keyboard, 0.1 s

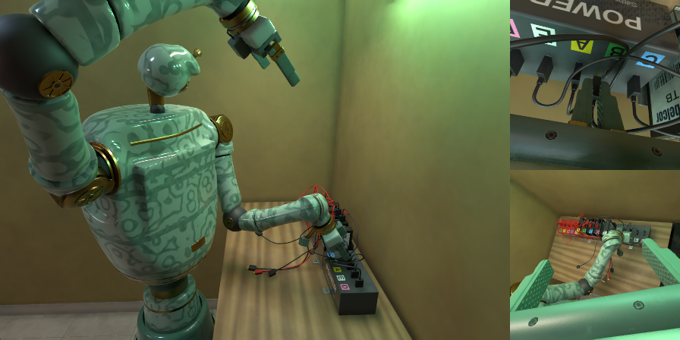R 47 8 633, 53 69 49, 44 27 -86, 110. L 278 578 773, 54 84 1, -1 0 100, 8. Base. Camera 700, -1 34 94, 100 2 0

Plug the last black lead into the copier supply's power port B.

L> d1 f2 w2 x8
